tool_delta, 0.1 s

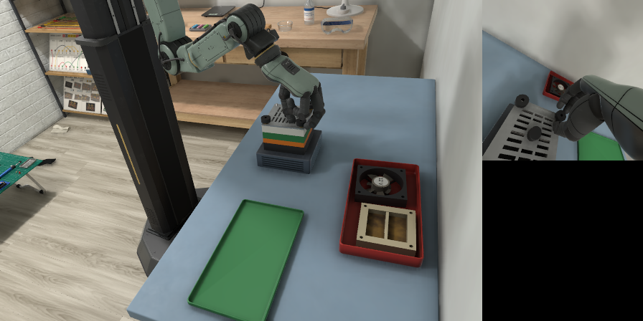R 94 470 782, 0 100 0, 82 0 -57, 29, tips 19 32 149, 31 81 150, 8 80 150, -13 48 79. Camera 623, -7 60 80, 99 12 0

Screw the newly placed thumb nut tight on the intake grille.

R499500500500501466501t500500500i500500500m500500500r500500500
